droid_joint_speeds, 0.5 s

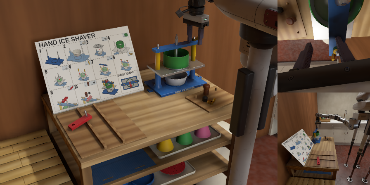R joints 57 103 -85 82 -77 97 -75, 793 -139 211, -1 0 -100, 98 22 -1, 51. Torso joints 579. Camera -430 697 740, 80 -36 -47, -43 -90 -2

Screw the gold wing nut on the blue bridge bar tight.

[-0.02, -0.01, -0.03, -0.22, -0.04, 0.02, -0.20, 0.53, 0.000]
